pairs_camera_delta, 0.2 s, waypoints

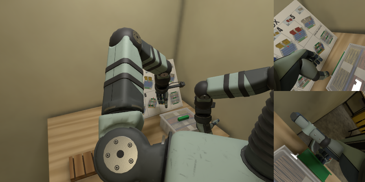R 277 221 736, -18 64 75, 37 75 -55, 17, tips 103 2 28, 16 32 94, 4 32 91, -9 35 93. L 145 66 863, 19 91 36, 9 35 -93, 35, tips 13 -15 105, 18 -63 105, 3 -63 105, -11 -63 102. Base. Camera 584, 3 -87 -49

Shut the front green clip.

R: position x=+0 y=-13 z=-4 rotation rx=-0.1 ry=+0.0 rz=+0.0 grip=+1 thumb thumb_x=+0 thumb_y=-2 thumb_z=-2 index index_x=+0 index_y=+0 index_z=+0 middle middle_x=+0 middle_y=+1 middle_z=+1 ring ring_x=+0 ring_y=+0 ring_z=+0 | L: position x=+0 y=+0 z=+0 grip=+1 thumb thumb_x=+0 thumb_y=+0 thumb_z=+0 index index_x=+0 index_y=+0 index_z=+0 middle middle_x=+0 middle_y=+0 middle_z=+0 ring ring_x=+0 ring_y=+0 ring_z=+0 | base forward=+0 left=+0 turn_left=+0.0
